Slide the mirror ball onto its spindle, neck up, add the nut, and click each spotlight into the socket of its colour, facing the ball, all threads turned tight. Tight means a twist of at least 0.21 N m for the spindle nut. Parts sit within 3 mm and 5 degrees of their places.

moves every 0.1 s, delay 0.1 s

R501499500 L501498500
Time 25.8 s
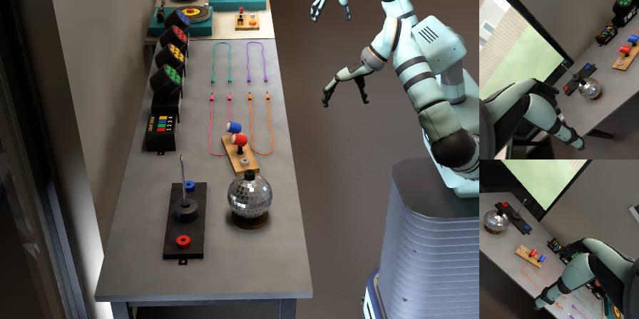C534 R566658671500600500400500498081t513490603i518589604m503590605e621655726 L563674575500600500600500503081t513510603i518411604m503410605e614673522

hold
Li501500500
L502499501m501500500
R502498501 Li502500500m502500500
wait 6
Ri501500500
Rm501500500
Ri502500500m502500500
hold
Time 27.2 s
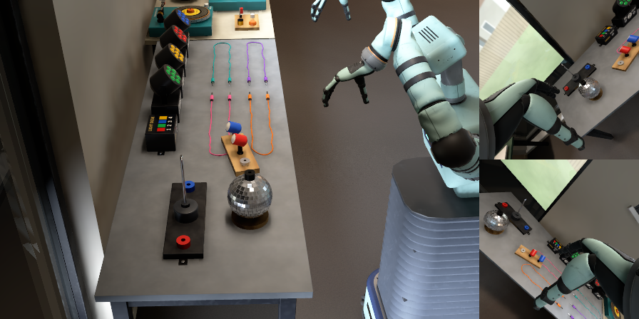C534 R566658672500600500400500498081t513490603i519589604m504590605e621655726 L563674575500600500600500503081t513510603i520411604m505411605e614673522

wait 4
R501499499
R499501497498500500500
R497503492495500498500
R494506487491501497500e492502497
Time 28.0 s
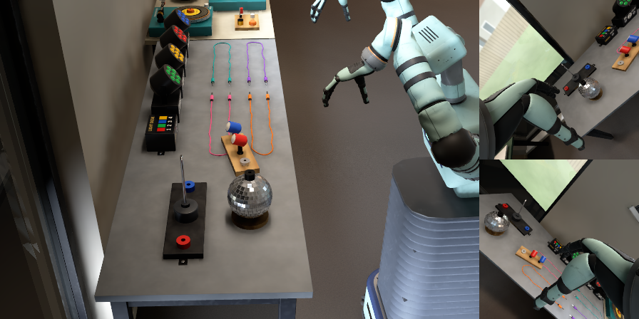C534 R565659670500600498400500498081t513490603i520589604m505590605e621655726 L563674575500600500600500503081t513510603i520411604m505411605e614673522

R491508481488502496500e491502496
R490510475484502493500e487504495
R489512468480503491500e484505495
R488513463475505488500e481507495
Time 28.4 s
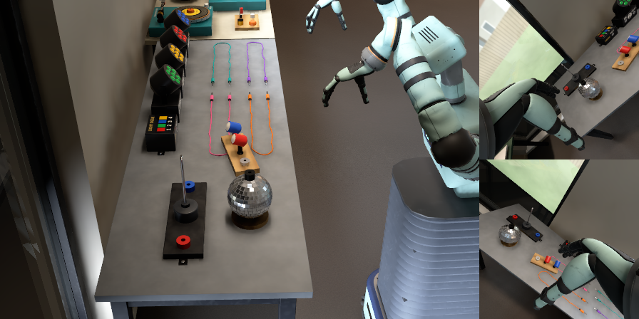C534 R561663660509597477400509500081t513490603i520589604m505590605e617656724 L563674575500600500600500503081t513510603i520411604m505411605e614673522

R487512458470508484500e479510494
R486510455466511480500e476513494
R484506453462514474500e474515494
R482501453459517468500e474516494 L501498500
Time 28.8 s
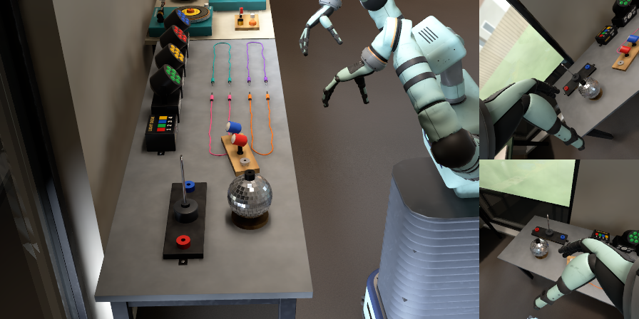C534 R555668639526571435407537503081t513490603i520589604m505590605e608660721 L563674575500600500600500503081t513510603i520411604m505411605e614673522

R477498456456520461500e472520494
R469494463454524454500e471524494
R459493472453527446500e471527494
R447497483452529439500e472530495
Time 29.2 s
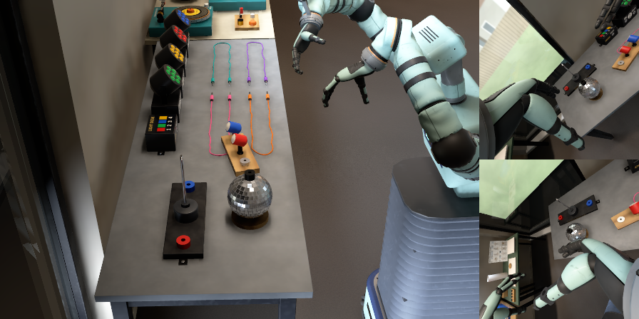C534 R543664620520498402446583487081t513490603i520589604m505590605e597668718 L563674575500600500600500503081t513510603i520411604m505411605e614673522

R436507496451530433500e473532495
R428522509451531428500
R426533520450532427500
R435531526450532432500
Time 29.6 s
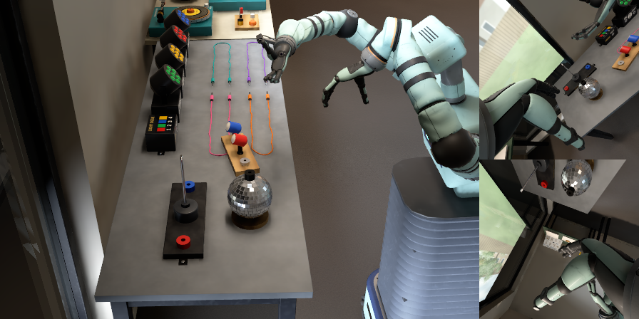C534 R511669620444450434518571431081t513490603i520589604m505590605e586680716 L563674575500600500600500503081t513510603i520411604m505411605e614673522

R456510527454531445500
R481480523462529461500e501492492
R498465520469528470500e505483490
R503474521471526469500e503486489
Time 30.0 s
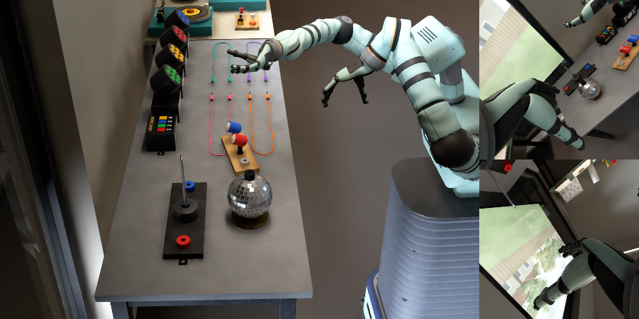C534 R493672632402484488512505401081t513490603i520589604m505590605e583685714 L563674575500600500600500502081t513510603i520411604m505411605e614673522

R500497524470525465500e499496490
R496520527469524460500e494507491
R497535525469522458500e491512491
R503541520472520459500e489514490
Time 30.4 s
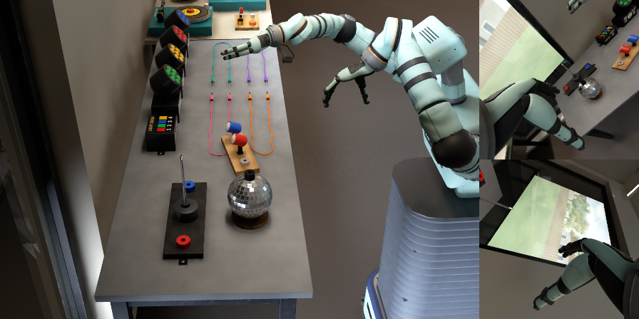C534 R492672643410539520466468412081t513490603i520589604m505590605e583682710 L563674575500600500600500503081t513510603i520411604m505411605e614673522

R511540515476518461500e490516492
R517535510480514464500e491513492
R519530506484511468500e493512493
R519525504488509472500e493511492
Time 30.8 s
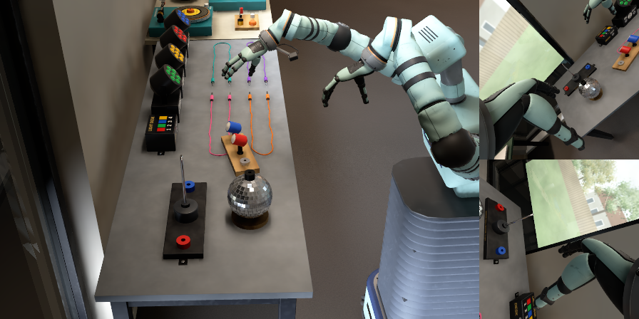C534 R498694650460591513423475441081t513490603i520589604m505590605e579688708 L563674575500600500600500503081t513510603i520411604m505411605e614673522

R517519503491507477500e494510493
R515515503493505481500e495510495
R513510502495503486500e496508496
R509505501497501491500
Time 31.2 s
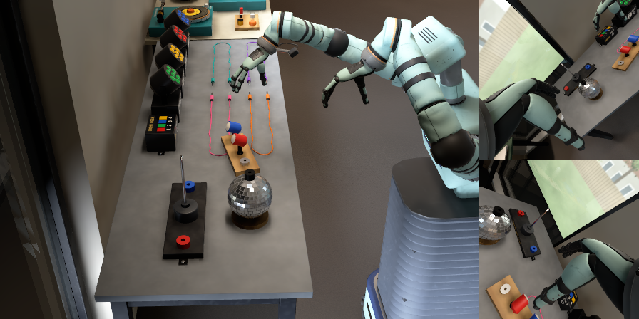C534 R506703650493600502413495451081t513490603i520589604m505590605e577693707 L563674575500600500600500502081t513510603i520411604m505411605e614673522

R506501501499501495500
hold
hold
hold
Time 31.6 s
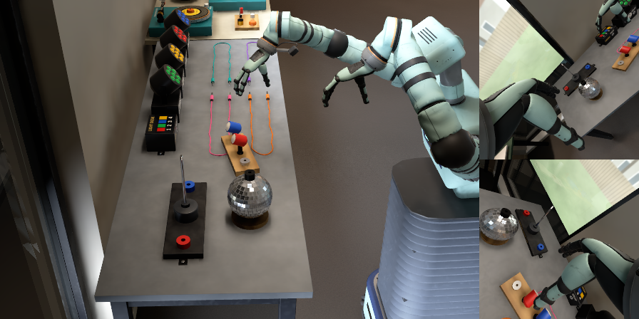C534 R508704650500600500412500452081t513490603i520589604m505590605e577693706 L563674575500600500600500502081t513510603i520411604m505411605e614673522

hold
hold
R502498501
R503497501499500500500
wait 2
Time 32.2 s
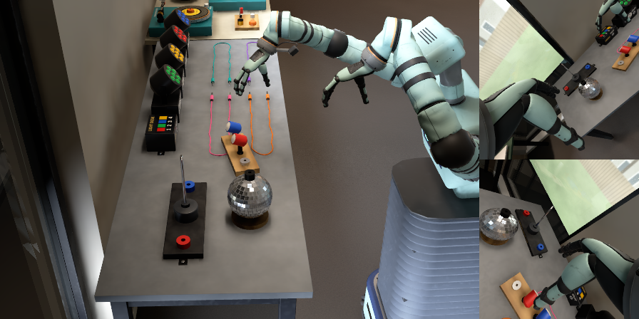C534 R508704650500600500412500452081t513490603i520589604m505590605e577693706 L563674575500600500600500502081t513510603i520411604m505411605e614673522

hold
R500508501t500505501i500492501m500494500 L490507504500501500500t500495501i500508501m500506500
R498519501t500511501i500486501m500489500 L478516507500502500500t500489501i500514501m500511500
R494529501t500512501i500486501m500488500 L466524509500503500500t500488501i500514501m500512500
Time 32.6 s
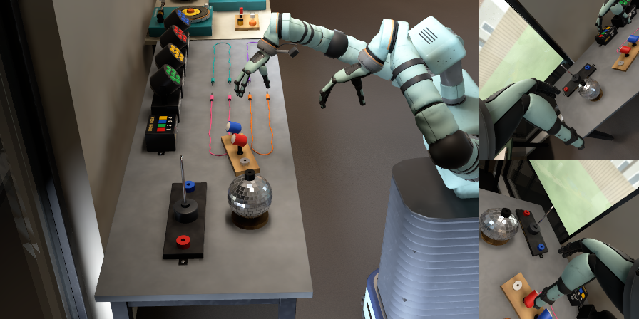C534 R508706651500600500412500452081t513492604i520585605m505587605e576694707 L560676576500600500600500501081t513508604i520415605m505413605e613674523

R493534501t500513500i500489500m500488500 L460528511500504500500t500487500i500511500m500512500
R494536501t500506500i500496500m500495500 L458531512500504501500t500489500i500504500m500511500
R495535501t500505500i500497500m500495500 L458531511500504501500t500495500i500504500m500505500
R495535500t500503500m500498500 L458530511500504501500t500496500i500503500m500505500
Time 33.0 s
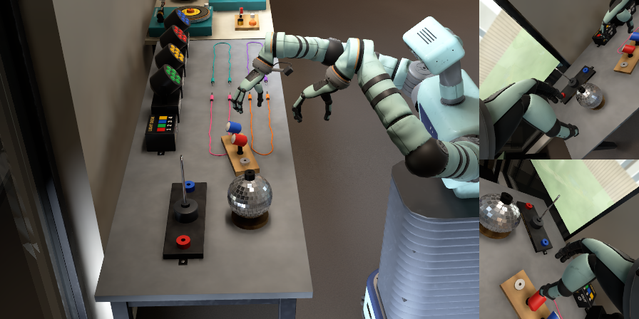C534 R504722651500600500412500452056t513505605i520572606m505575605e575702710 L541689580501600500600499496053t513493605i520428606m505428605e602682526

R496535500t500511500i500495500m500495500 L458531512500504501500t500494500m500502500
R496534501t500501500i500501500m500499500 L458531512500504501500t500499500i500501500
R497533501t500509499i500495499m500494499 L458531511500504501500t500494500i500503500m500503500
R498533500t500497500i500501500m500499500 L459532511500504501500t500501500i500501500m500501500
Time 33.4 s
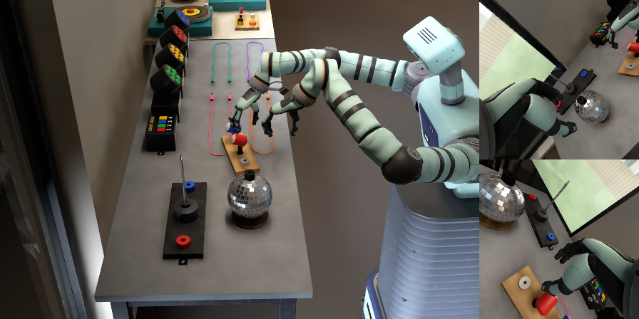C534 R502738651500600500412500452048t513511605i520570606m505571605e574711712 L522703585501600500599499490046t513489605i520431606m505430605e591691532

R499532500i500501500 L462533511500504501500
R500530501 L468535509500504501500i500499500m500499500
R500528501501499500500m500501500 L475537507500503501500
R501524500 L486533504500503501500
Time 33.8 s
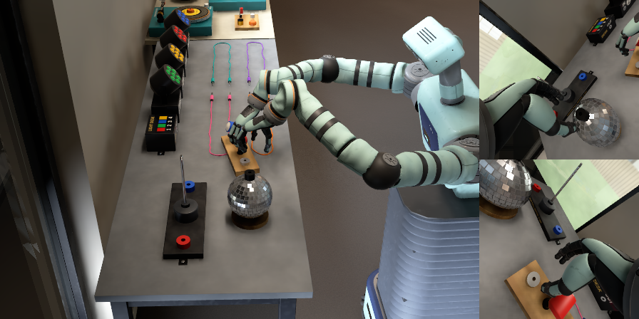C534 R501753651500600500412500452049t513509605i520570606m505570605e574719713 L506719589501600500599499484046t513490605i520431606m505431605e582701540

R502518499500500500500 L495526502
R502508500 L500513501
R502501500 L502503500
hold
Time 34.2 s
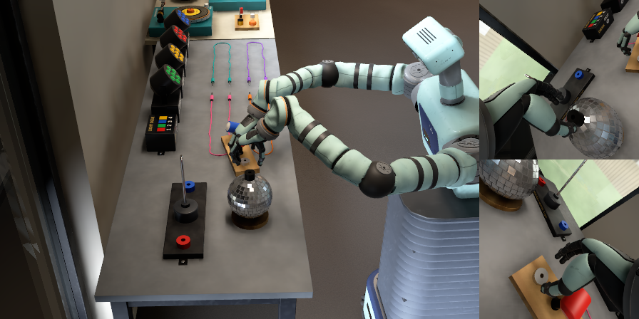C534 R500760651500600500412500452050t513509605i520571605m505570605e574724713 L503729590500600500598499482046t513490605i520431606m505431605e581708541

L501498500
hold
R501500500 L501500500
R501508500 L502508500
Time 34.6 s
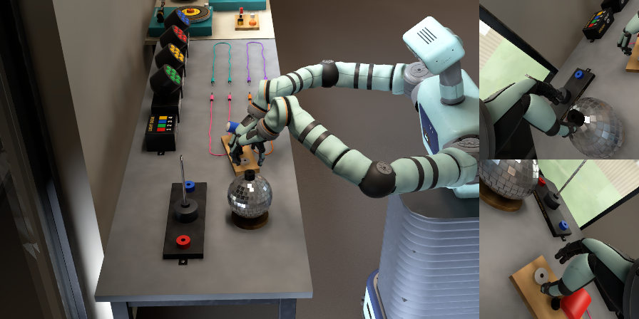C534 R500760651500600500412500452050t513509605i520571605m505570605e574724713 L503729590500600500598500482046t513490605i520431606m505431605e581708541

R500516500 L502516500501500501500
R500517499499501500500 L501517500
R501515499 L501515500
R502512500 L501512500
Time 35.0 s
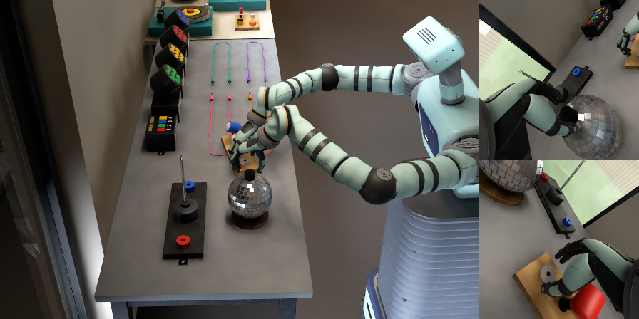C534 R500766650500600500412500453050t513508605i520571605m505570605e574727713 L503736590500600501598500482046t513490605i520431606m505431605e581712539

R502511501 L502511500
R502506500
L501500500
hold
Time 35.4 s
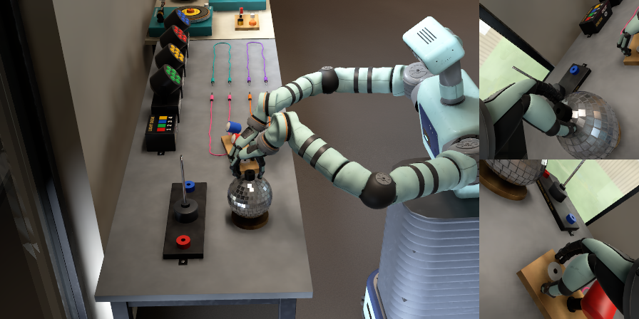C534 R500771650500600500412500453050t513508605i520571605m505570605e574730713 L503740590500600501598500482046t513490605i520431606m505431605e581714538

hold
hold
R501498500
L502498500
L503497500
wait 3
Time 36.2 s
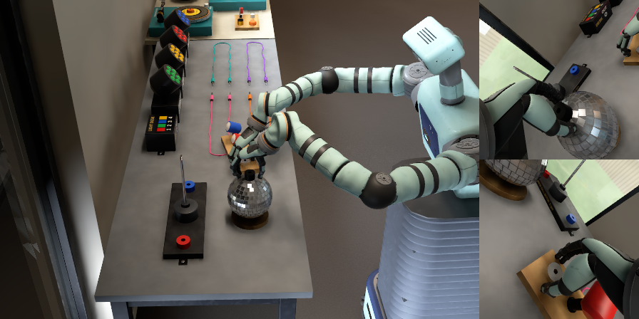C534 R500771650500600500412500453050t513508605i520571605m505570605e574730713 L503740590500600501598500482046t513490605i520431606m505431605e581714538

Rt500505500i500495500m500495500 Lt500495500i500505500m500505500
hold
Rm500495500 Lt500495500m500505500
Rt500504500i500495500m500495500 Lt500496500i500506500m500505500
Rt500504500i500495500m500495500 Lt500496500i500506500m500505500
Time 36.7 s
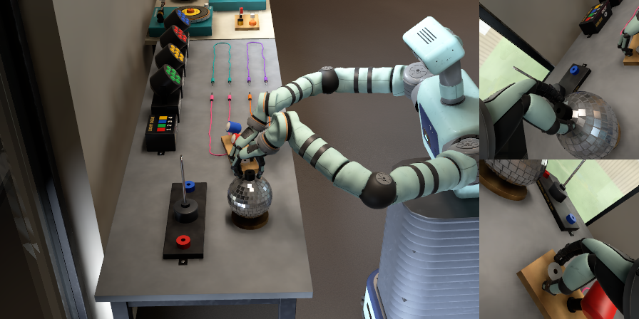C534 R500771650500600500412500453041t513513605i520566606m505566605e574730713 L503740590500600501598500482037t513486605i520436606m505436605e581714538

Rt500504500i500495500m500495500 Lt500496500i500506500m500505500
Rt500504500i500494500m500495500 Lt500496500i500506500m500505500
Rt500505500i500494500m500495500 Lt500495500i500506500m500505500
Rt500505500i500494500m500495500 Lt500495500i500506500m500505500
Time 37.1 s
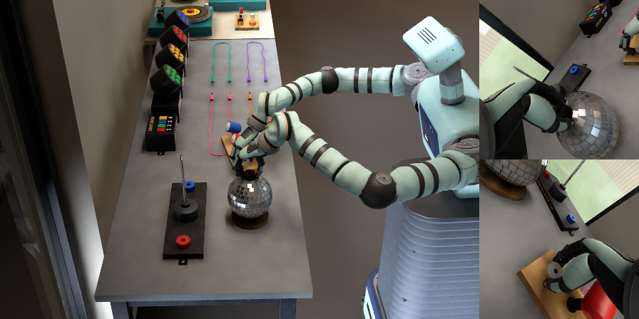C534 R500771650500600500412500453031t513516605i520561606m505560605e574730713 L503740590500600501598500482028t513482605i520442606m505441605e581714538

Rt500502500i500494500m500495500 Lt500499500i500506500m500503500
Rt500504499i500498499m500498499 Lt500496499i500503499m500502499
Rt501513497i499495498m500496498 Lt501487497i499506498m500505498
Rt502522494i499492497m500493497 Lt502478493i499508496m500509496
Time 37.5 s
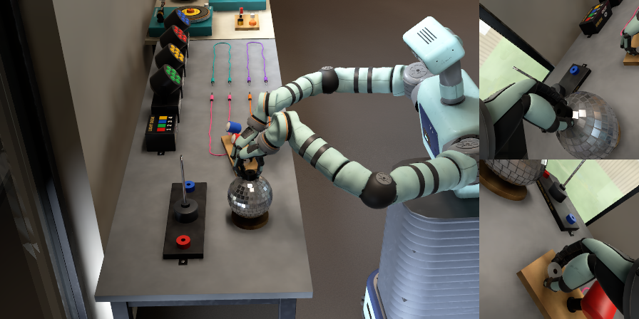C534 R500771650500600500412500453026t513518605i520556606m505557605e574730713 L503740590500600501598500482023t513481605i520447606m505444605e581714538

Rt502523493i499490497m500491496 Lt502477492i498510496m500510496
R502497500t502522493i498488497m500490496 L501496501t502477492i498511496m499511495
R502494501 L502493501t501478493
R501487501 L502487500
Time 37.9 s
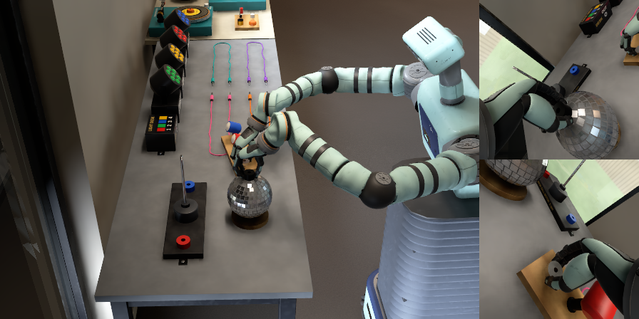C534 R500770650500600500412500453023t513521604i520557605m505557605e574730713 L503739590500600501598500482020t513478604i520447605m505444605e581714538

R501477500i498487496 L502478500
R502469500 L503469501
R502463500 L504462503
R504459502500499500500 L507456507500501500500
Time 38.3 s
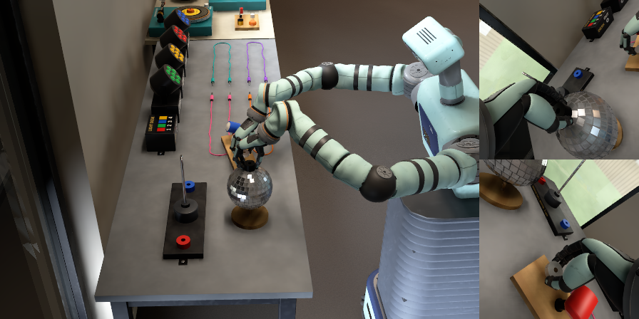C534 R500760650500600500412500452023t513521604i520557606m505556605e574726713 L503730590500600501598500482020t513478604i520447605m504444605e581710539

R508458504500497500500e501478501 L513451512500502500500
R515460506500494500500 L517448516
R525463510500490500500 L518447519500502501500
R532467513500487500500 L519451521500503500500
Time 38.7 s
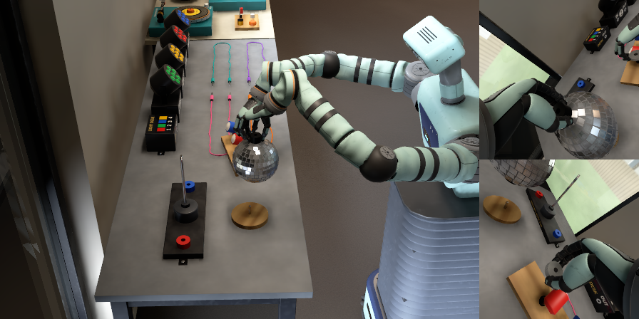C534 R505743652500600500415500447023t513521604i520557606m505556605e575716715 L509709595500600501598500480020t513478604i520447605m504444605e581699545

R534469515500486500500 L521454523500502500500
R535469516500486499500 L525458526500502500500
R536469515500485499500 L528464529500502500500
R537469515500485499500 L531471532500502501500
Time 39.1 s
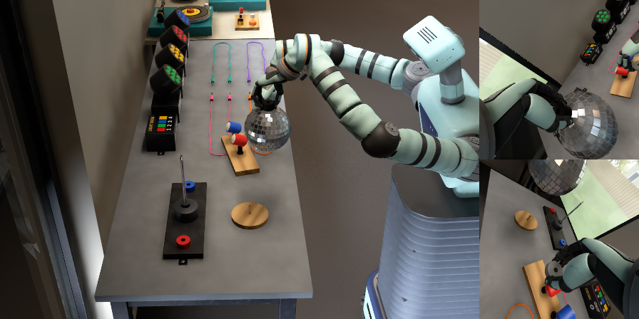C534 R519730659500600500428500430023t513521604i520557606m505556605e580711726 L518690606500600501597500476020t513478604i520447605m504444605e583687553

R537470515500485499500 L532477534500502501500
R536469514500485500500 L533481536500502500500
R536469514500485500500 L533482536500502500500
R533472513500486499500 L531484532500502500500
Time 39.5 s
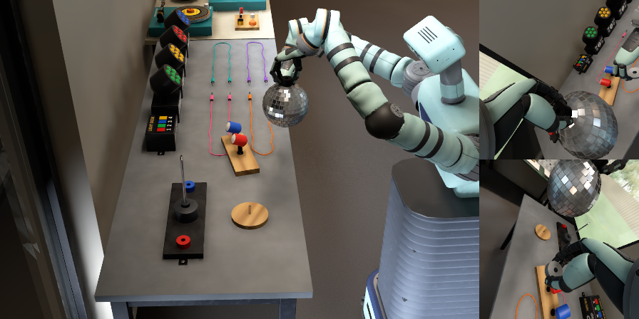C534 R535717665499600500446499416023t513521604i520557606m505556605e587706735 L531681622499600500596501473020t513478604i520447605m504444605e585678560

R528476511500488499500 L526486526501502500500
R519483507500492499500 L518490517
R509492502 L509495507
hold
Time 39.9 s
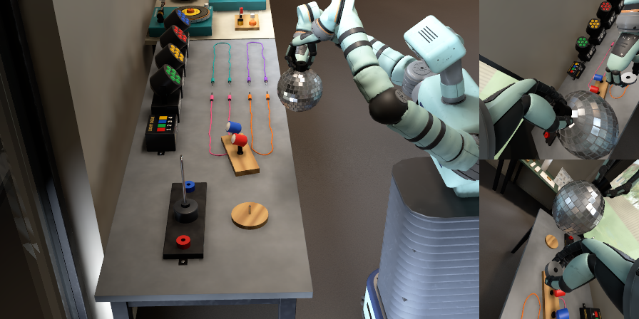C534 R544709670499600499459499409023t513521604i520557606m505556605e592702740 L541677632499600501596501471020t513478604i520447605m504444605e588672567

hold
R501498499 L501497498
hold
hold
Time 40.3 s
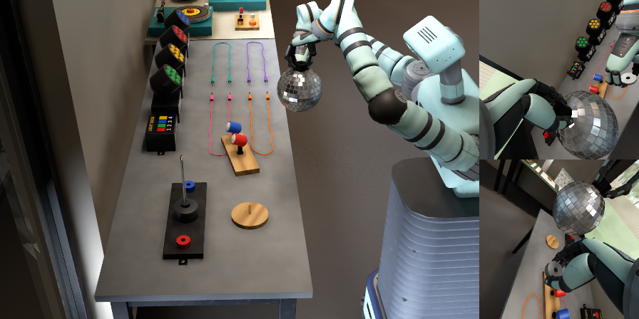C534 R545709670500600500459500409023t513521604i520557606m505556605e592702740 L540677633499600501596501471020t513478604i520447605m504444605e588672567

R502498498 L503497498
R502498498
hold
hold
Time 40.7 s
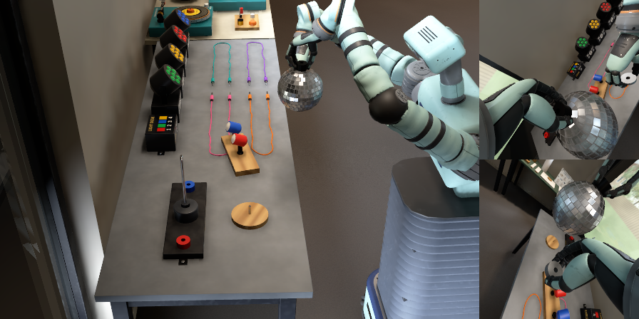C534 R545708670500600500459500409023t513521604i520557606m505556605e592702740 L541677632499600501596501471020t513478604i520447605m504444605e588672567

hold
B502501500
B508505500
B516510499
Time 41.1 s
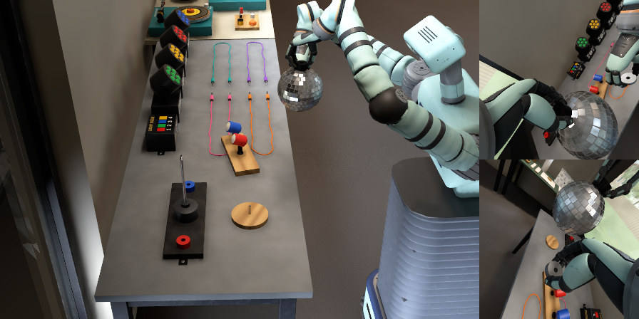C534 R545708670500600499459499409023t513521604i520557606m505556605e592702740 L541676632499600501596502471020t513478604i520447605m504444605e588672566

B525516499
B534521499
B541525499
B547529499
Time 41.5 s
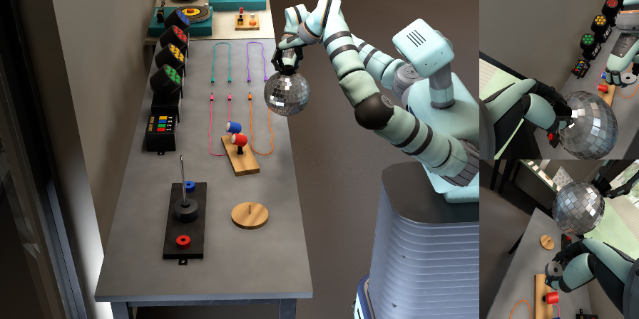C534 R532708662500600500459500409023t513521604i520557606m505556605e582702733 L528677624499600501596501471020t513478604i520447605m504444605e577673560

B551532499
B554533498
B556534498
Lt500478493m501511496 B556535498
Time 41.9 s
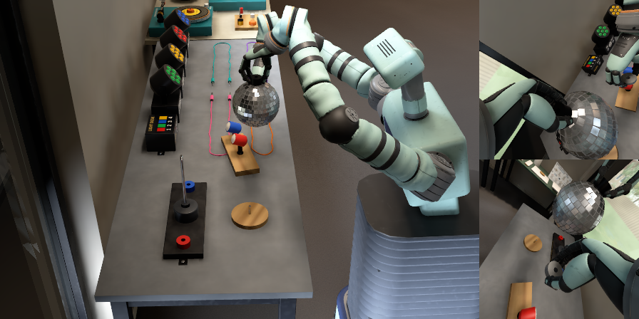C534 R510708648500600500458500409023t513521604i520557606m505556605e561702719 L505677610499600501596501470020t513478604i520447605m504444605e555672546

B555534499
B552531499
B547529499
B541525498
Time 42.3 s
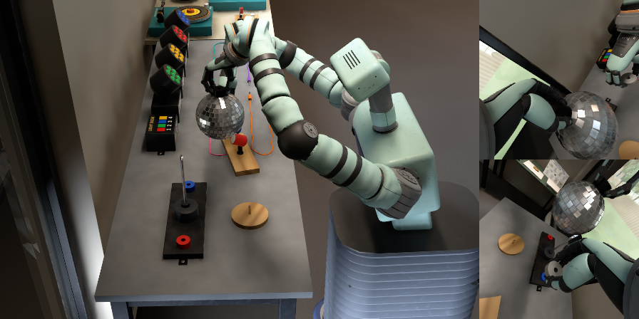C534 R486709633500600500458500409023t513521604i520557606m505556605e537702705 L481677596499600501595501470020t511478604i520448605m506444605e531672531

B534521499
B526516499
B517511499
Lt503478493 B508505500
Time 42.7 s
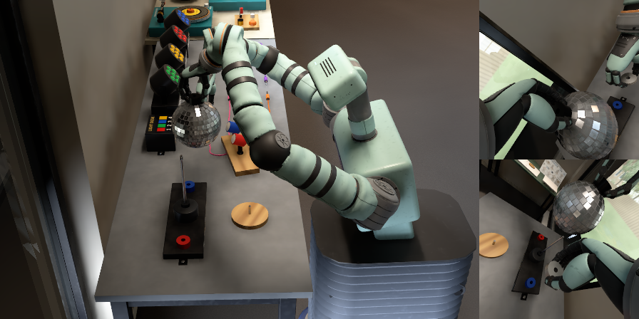C534 R472709625500600500458500409023t513521604i520557606m505556605e523701695 L468677587499600501595501470020t511478604i520448605m506444605e516672522

hold
hold
hold
hold
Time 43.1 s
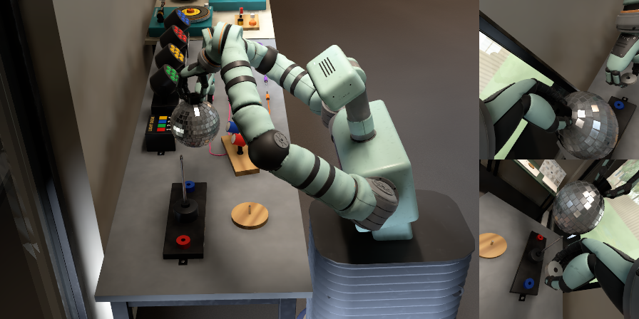C534 R473708625500600499458499409023t513521604i520557606m505556605e521701694 L468676588499600501595502470020t512478604i520448605m506444605e514672521

Lt504478492m499512495
hold
L503497499500500500500
hold
